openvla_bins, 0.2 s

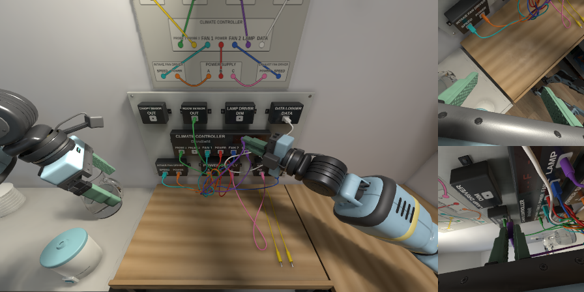R 85 -12 449, -74 -38 55, 0 83 56, 10. L -268 93 361, 30 65 69, 58 45 -68, 110. Base. Head 0 34. Camera 578, 0 -83 -55

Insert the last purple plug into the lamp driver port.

129 127 128 128 128 127 1 128 128 128 128 128 128 255 128 128 128 128 128
